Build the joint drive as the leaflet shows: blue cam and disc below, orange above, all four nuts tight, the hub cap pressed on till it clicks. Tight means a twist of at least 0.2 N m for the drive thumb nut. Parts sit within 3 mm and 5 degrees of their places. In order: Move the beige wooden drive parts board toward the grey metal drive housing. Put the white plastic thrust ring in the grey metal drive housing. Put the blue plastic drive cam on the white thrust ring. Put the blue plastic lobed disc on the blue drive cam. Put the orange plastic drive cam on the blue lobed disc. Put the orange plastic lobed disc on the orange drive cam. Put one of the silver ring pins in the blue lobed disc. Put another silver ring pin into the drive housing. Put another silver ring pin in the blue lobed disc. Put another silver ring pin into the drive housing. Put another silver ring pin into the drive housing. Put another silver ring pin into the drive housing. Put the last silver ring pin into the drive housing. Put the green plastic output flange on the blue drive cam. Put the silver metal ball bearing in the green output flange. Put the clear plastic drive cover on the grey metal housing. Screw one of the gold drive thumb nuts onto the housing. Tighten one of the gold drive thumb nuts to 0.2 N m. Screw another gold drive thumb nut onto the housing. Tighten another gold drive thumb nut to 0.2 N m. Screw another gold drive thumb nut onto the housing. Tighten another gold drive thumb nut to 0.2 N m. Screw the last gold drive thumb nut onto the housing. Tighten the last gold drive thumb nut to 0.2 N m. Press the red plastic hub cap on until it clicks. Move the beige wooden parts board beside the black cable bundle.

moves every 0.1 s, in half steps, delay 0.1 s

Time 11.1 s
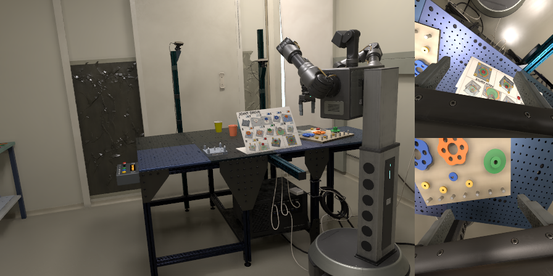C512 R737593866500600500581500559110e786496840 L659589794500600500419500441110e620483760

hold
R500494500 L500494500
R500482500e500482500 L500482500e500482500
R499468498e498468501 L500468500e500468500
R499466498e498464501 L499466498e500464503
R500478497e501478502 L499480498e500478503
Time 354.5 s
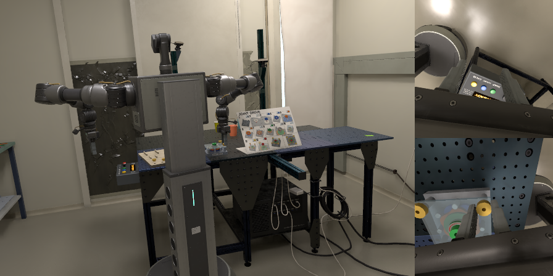C512 R520631792500600499529499404024e570531779 L326614719502600500456501590060e293522673

R499502498500614500500
R499502498500614500500
R499502498499614498500
R499502498499614498500e496498505
R499502498499612498500
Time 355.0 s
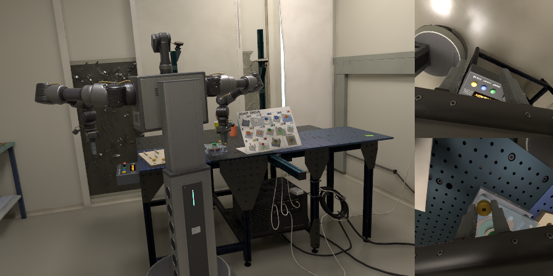C512 R520631792500600499433499426024e571532778 L326613719502600500456501590060e293522674

R499502498500614500500
R499502498500614500500
R497502500499614498500
R497502500499614498500e496500505
R497502500500614500500
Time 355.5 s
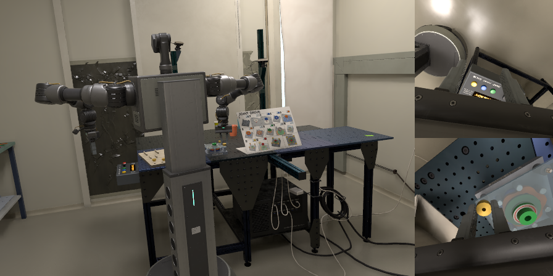C512 R520631791500600500402500518024e571532778 L326613719502600500456501590060e293522674

R497502500500614500500
R497502500499614498500e498500504
R497502500499614498500
R498502501500612500500
R498502501500612500500
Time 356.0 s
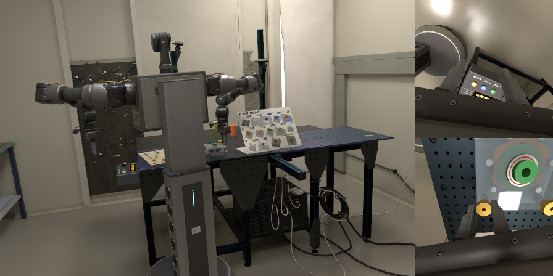C512 R520631792500600500465500594024e570532778 L326613719502600500456501590060e293521674

R498502501500614500500e495500503
R498502501500614500500
R498502501500612500500
R498502501500614500500
R498502501500614500500e503498500
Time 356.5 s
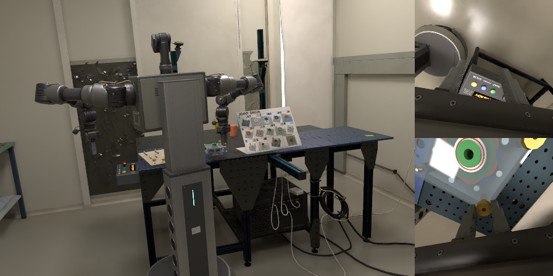C512 R520631792500600500562500578024e571532778 L326613719502600500456501590060e293522674

R498502501500614500500
R498502501500614500500
R500502500500606500500
R500502500500568500500
R500502500500526500500
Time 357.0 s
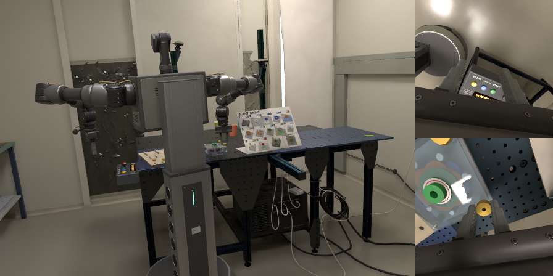C512 R520631792500600500600500492024e571533778 L326613719502600500456501590060e293521674

hold
hold
R498502501500500500515
R498502501500500500509
hold
R500502500500498500500
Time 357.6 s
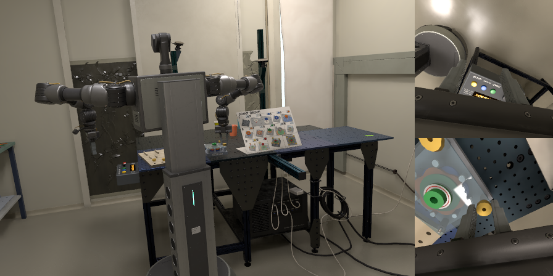C512 R520631792500600500599500487033e571533778 L326613719502600500456501590060e293521674

R500500500500490500500
R500498500500452500500e500492503
R500498500500412500500
R499500498500390500500
R500502497500386500500
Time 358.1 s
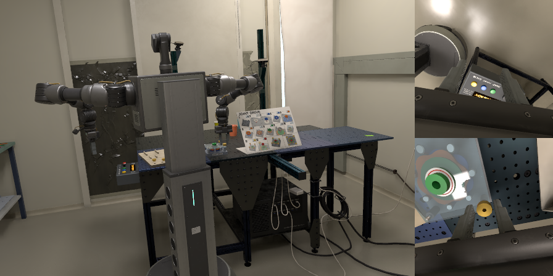C512 R519631792500600500595500530033e571532778 L326613719502600500456501590060e293521674

R502500499498386501500
R500500500498386501500e500494503
R500500500501386502500
R500500500501386502500
R502500499500384500500
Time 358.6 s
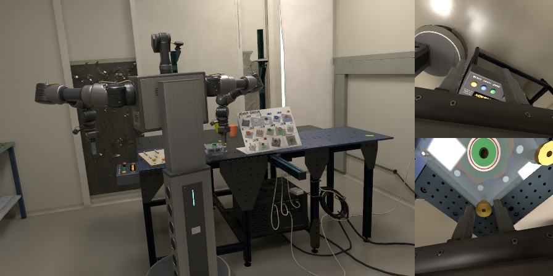C512 R519631792500600500522501598033e571532778 L326613719502600500456501590060e293522674

R500500500500386500500
R500500500501384502500e497494502
R500500500501384502500
R500500500501384502500
R499500498500386500500
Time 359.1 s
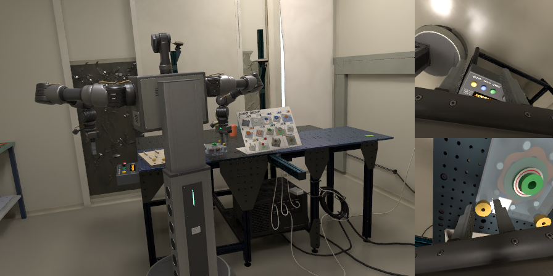C512 R519631792499600500426500568033e571532778 L326613719502600500456501590060e293522674

R500500500500386500500
R500500500501384502500e498494501
R500500500501384502500
R500500500501384502500
R502500499500386500500
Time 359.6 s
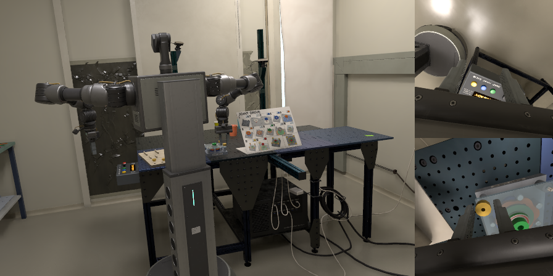C512 R519631792500600500405499470033e570531779 L326613719502600500456501590060e293521674

R500500500500386500500
R500500500500386500500
R500500500501384502500e498494501
R500500500501386502500
R500500500500386500500
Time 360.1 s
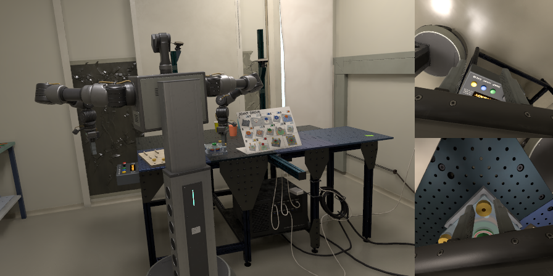C512 R519631792500600500478500403033e570531779 L326614719502600500456501590060e293522674

R502500499500384500500
R500500500498384501500
R500500500498386501500e500494503
R500500500500394500500
R500500500501430502500
